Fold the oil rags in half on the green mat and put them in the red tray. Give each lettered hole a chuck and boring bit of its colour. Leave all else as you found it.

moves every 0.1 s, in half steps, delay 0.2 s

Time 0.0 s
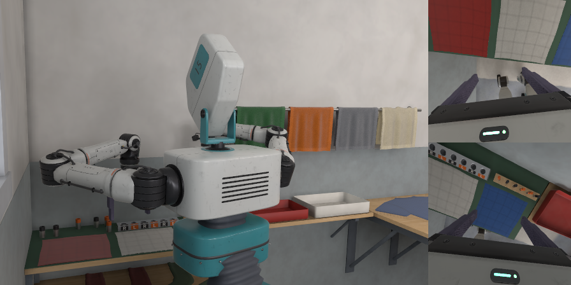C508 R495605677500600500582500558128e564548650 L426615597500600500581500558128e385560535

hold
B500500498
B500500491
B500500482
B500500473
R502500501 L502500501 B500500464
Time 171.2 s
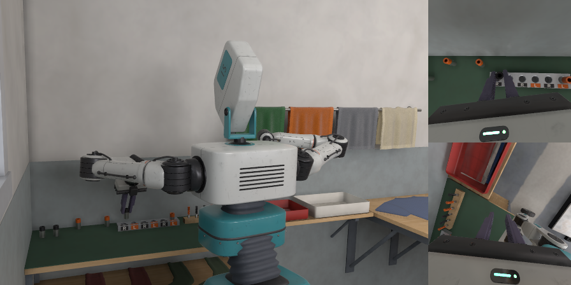C508 R550614667495599513565513425034e628555660 L407635676477588541587500549021e400566577

L557500518500508500500
L557500520500508500500
L555502519500508500500
L553502518500506500500
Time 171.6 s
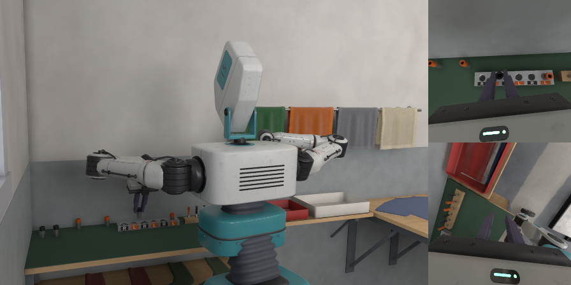C508 R550614667495599513565513425034e628556660 L420636680479588542590500544021e403566583

L551502518500506500500
L547502516500506500500
L542502514501506498500
L538502512501506498500
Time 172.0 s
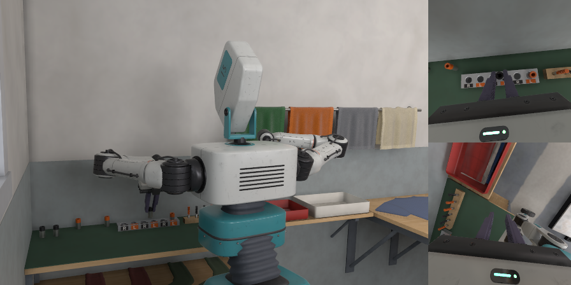C508 R550614667495599513565513425034e628556660 L431636685481588543592500540021e407567590

L536504512500504500500
L532506512
L528510511
L522512509
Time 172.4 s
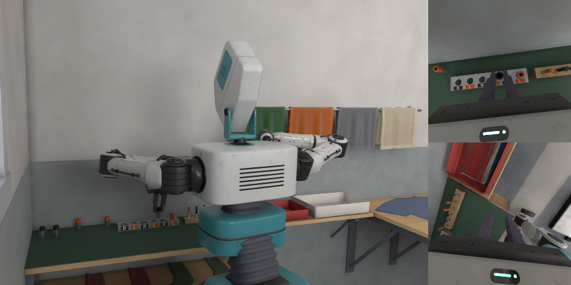C508 R550614667495599513565513425034e628556660 L439637687483588544593500537021e411567595

L510508506502502501500
L504502501
hold
hold
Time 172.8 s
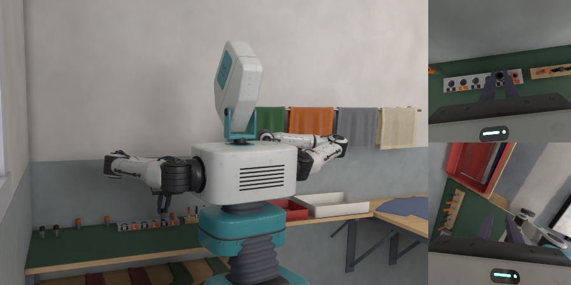C508 R550614667495599513565513425034e628556660 L443639689483588544593500536021e414568598

L502502501498500499500
L503506499
L503508499
L501510498
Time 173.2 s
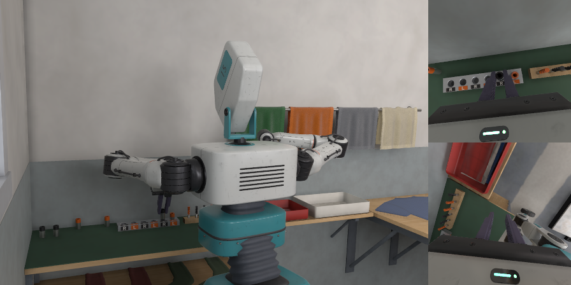C508 R550614667495599513565513425034e628556660 L444639689483588544593500536021e414569598

L500512500
L500512500
L500512500
L500512500
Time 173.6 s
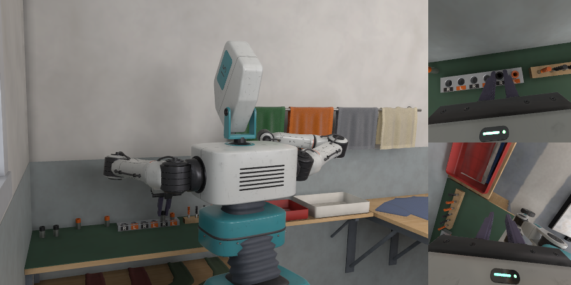C508 R550614667495599513565513425034e628556660 L444642689483588544593500536021e414570598

L500512500
L500510500
L500508500
L500508500
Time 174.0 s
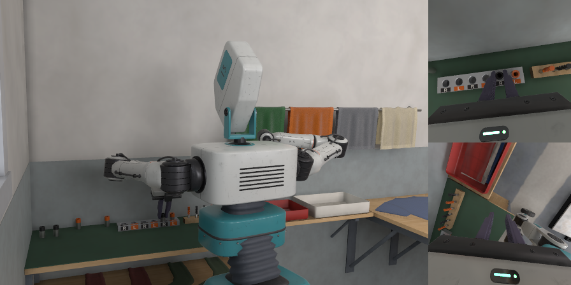C508 R550614667495599513565513425034e628556660 L444645689483588544593500536021e414571598

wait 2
L500504500
L500502500499500497514
L500500500
hold
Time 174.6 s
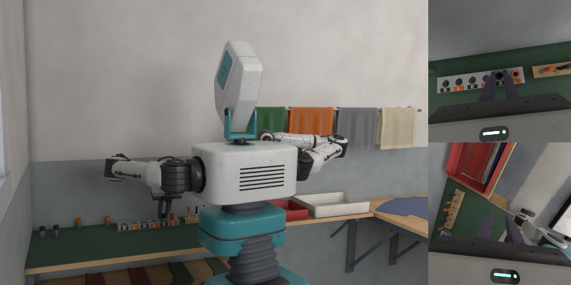C508 R550614667495599513565513425034e628556660 L444645689483588544593500536021e414571598

hold
hold
L498500499
hold
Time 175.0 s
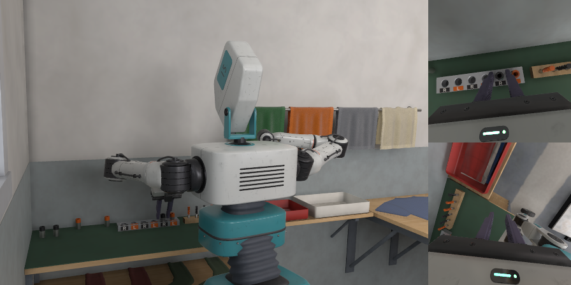C508 R550614667495599513565513425034e628556660 L444645689484589543593499536035e414571598

hold
hold
L502484494
L504468491
L504462489
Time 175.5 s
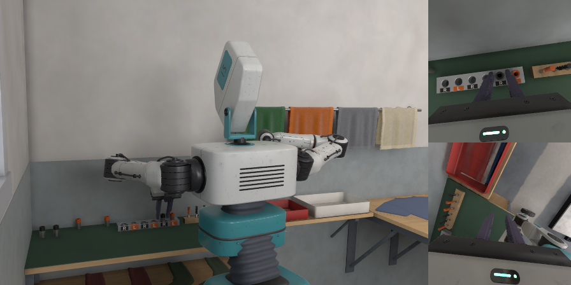C508 R550614667495599513565513425034e628556660 L444645689484589543593499536035e414571598

L504466489
L498476489500498500500
L489486489499496502500
L472492485499494502500
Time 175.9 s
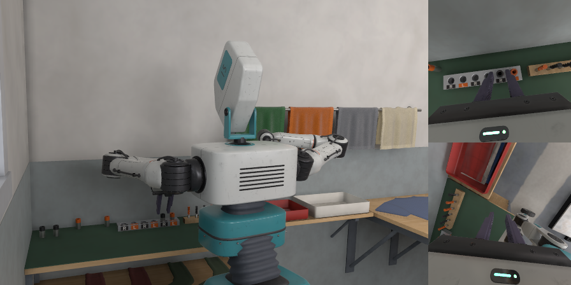C508 R550614667495599513565513425034e628556660 L445638687484589544593499536035e412568596

L454494480500494500500
L444496478500494500500
L442496478500494500500
L441498480500492500500
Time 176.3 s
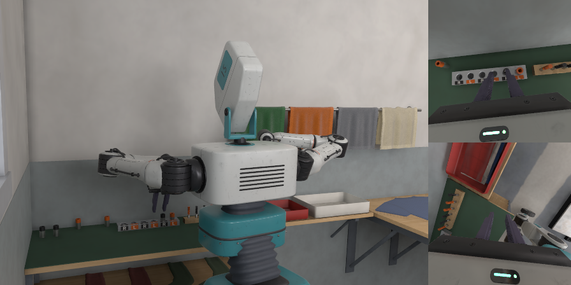C508 R550614667495599513565513425034e628556660 L440635684482588543592500539035e409566592

L443500482500492500500
L443500487500494500500
L440500488500494500500
L440498490500492500500
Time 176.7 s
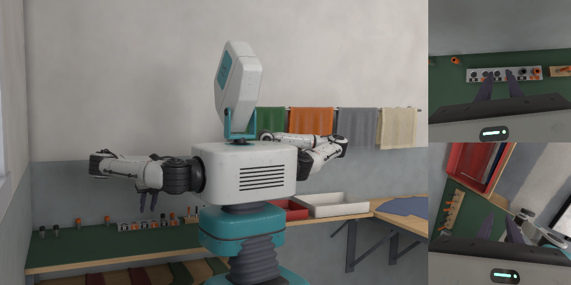C508 R550614667495599513565513425034e628556660 L426635679480588542590500544035e404566585

L437498491499492502500
L438500493499492502500
L440500494500492500500
L441500497500492500500
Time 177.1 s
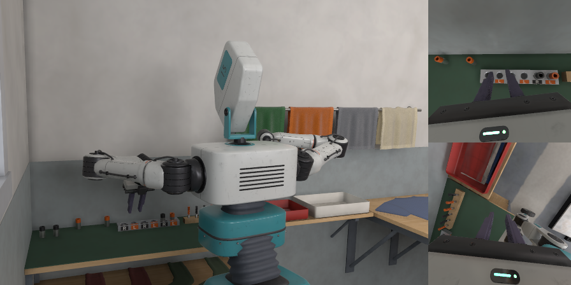C508 R550614667495599513565513425034e628556660 L412634676477588541587500549035e401566579

L441500497500494500500
L441504499500494500500
L439506502500494500500
L444508506500494500500
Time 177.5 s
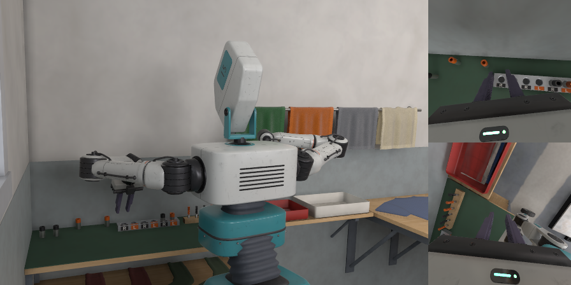C508 R550614667495599513565513425034e628556660 L399634675475588539584500554035e399566576

L451512509500494500500
L466516510
L480518514
L486526514501498503500
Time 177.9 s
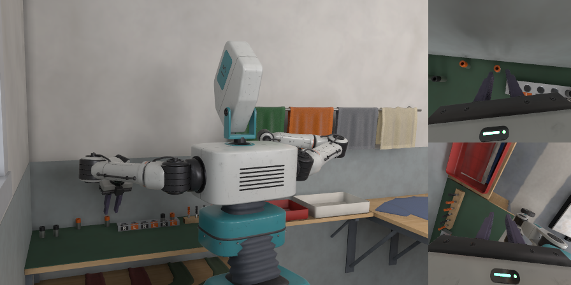C508 R550614667495599513565513425034e628556660 L387636676474589538582500557035e399568576

L490532515
L491534512500500500500
L494530510
L497518507
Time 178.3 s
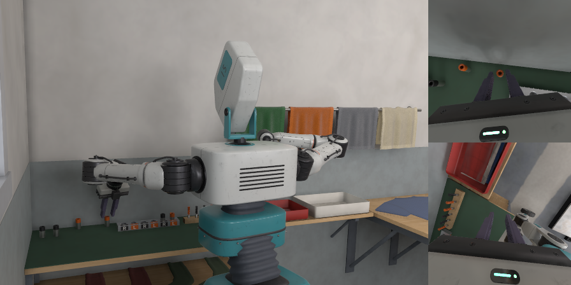C508 R550614667495599513565513425034e628556660 L383642679473588538581500558035e401571579

hold
hold
hold
L500500500500500500465
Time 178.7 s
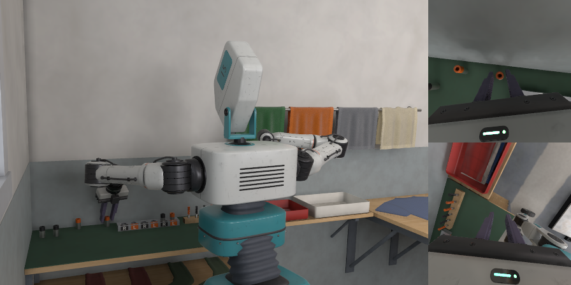C508 R550614667495599513565513425034e628556660 L382646680473589538581500558035e402573581

hold
hold
hold
hold
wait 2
